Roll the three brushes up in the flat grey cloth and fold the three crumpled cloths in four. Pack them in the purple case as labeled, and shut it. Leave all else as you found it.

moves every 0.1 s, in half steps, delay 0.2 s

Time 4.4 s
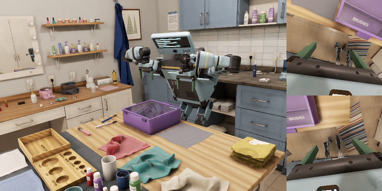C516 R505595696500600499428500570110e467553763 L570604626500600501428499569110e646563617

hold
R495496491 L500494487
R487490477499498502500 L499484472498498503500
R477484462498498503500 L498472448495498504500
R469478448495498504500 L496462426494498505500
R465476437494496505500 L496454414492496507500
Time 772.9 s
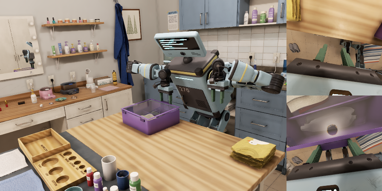C516 R537631641500600500439500579080e479568692 L605610566500600500439500579045e676583551

R503512502
R503514502
R503514502
R502514501
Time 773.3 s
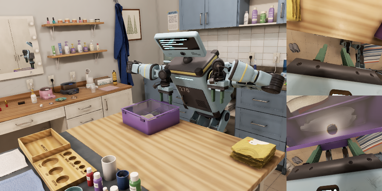C516 R537631641500600500439500579080e479568692 L606610566500600500439500579045e676583551

hold
R502512501
R502514501
hold
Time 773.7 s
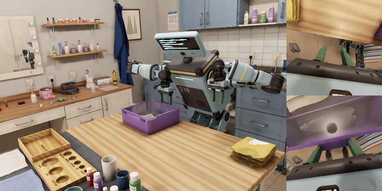C516 R537632641500600500439500579080e479569691 L606610566500600500439500579045e676583551

R502512501
R502512501
R502512501
hold
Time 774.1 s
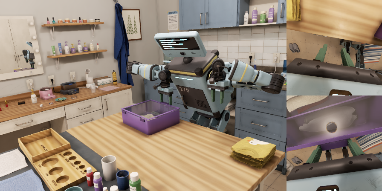C516 R537633641500600500439500579080e479569691 L606610566500600500439500579045e676583551

hold
hold
hold
R502508501
R502506501
hold
R502504501
hold
R502502501
R502500501
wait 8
R502498501
hold
R502496501
hold
hold
hold
hold
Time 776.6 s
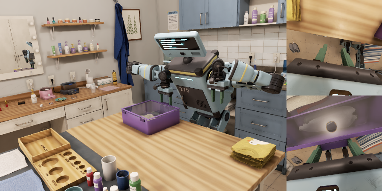C516 R537633641500600500439500579080e479570691 L605610566500600500439500579045e676583551

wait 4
R502496501501500498510
R502496501501500498508
hold
hold
R498500499501500498512
Re503494500
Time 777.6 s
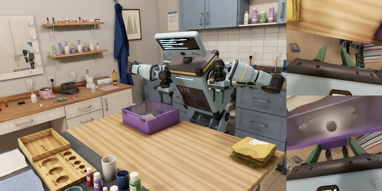C516 R538633641501600501439500579088e479570691 L606610566500600500439500579045e676583551

hold
hold
hold
hold
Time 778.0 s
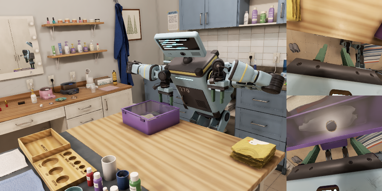C516 R537633641501600501439500579100e479569691 L606610566500600500439500579045e676583551

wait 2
R502482501
R500464503499500502500
R499446504
R499434507499500502500
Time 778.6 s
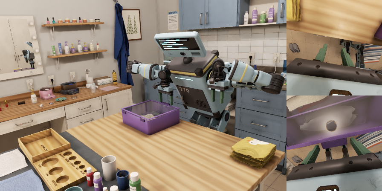C516 R537629642501600501439500579100e479567692 L605610566500600500439500579045e676583551

R491432515
R481440528499500502500e499464544
R471450541e492474559
R463456547
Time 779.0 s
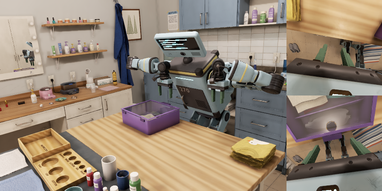C516 R536616644500600500439500579100e479561696 L606610565500600500439500579045e676583551

R458464554
R456468557
R456472557
R455478559e497506586
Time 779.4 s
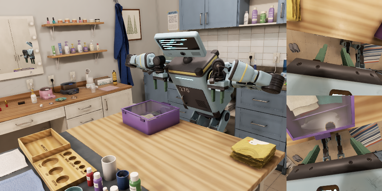C516 R527607656500600499439500579100e476559715 L606610566500600500439500579045e676583551

R452484559
R451486560
R452486562
R452486562
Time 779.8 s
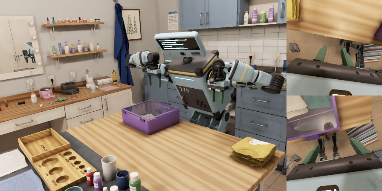C516 R518603667500600499439501579100e476560729 L606610566500600500439500579045e676583551

R452488562e517522579
R455488559e522516576
R463490547e519516557
R471492534
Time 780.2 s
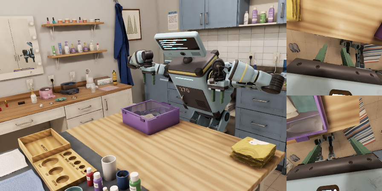C516 R508600681500600499439501579100e478566747 L605610566500600500439500579045e676583551

R484496518
hold
hold
hold
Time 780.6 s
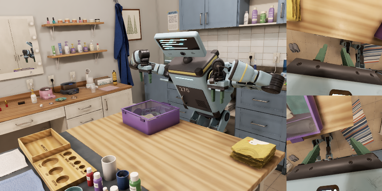C516 R503598687500600499439501579100e481569757 L605610566500600500439500579045e676583551

hold
hold
hold
hold
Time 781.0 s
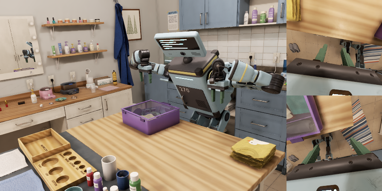C516 R503598687500600499439500579100e481569757 L606610566500600500439500579045e676583551

hold
hold
hold
hold
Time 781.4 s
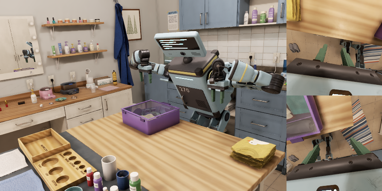C516 R503598687500600499439500579100e481569757 L606610566500600500439500579045e676583551

done
